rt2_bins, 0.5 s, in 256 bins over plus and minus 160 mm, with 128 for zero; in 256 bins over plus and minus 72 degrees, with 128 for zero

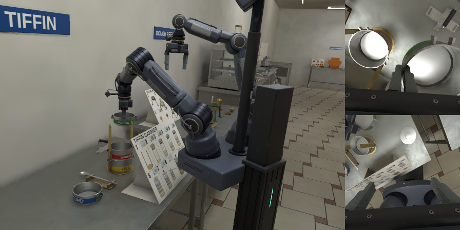R 371 68 538, 0 0 -100, 0 -100 0, 110. L 536 272 235, 0 0 -100, 82 -57 0, 5. Base. Camera -731 1037 684, 72 -64 -26, -64 -76 7

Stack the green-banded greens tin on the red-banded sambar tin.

0 128 128 128 128 128 128 0 68 162 187 128 128 162 255 128 128 128
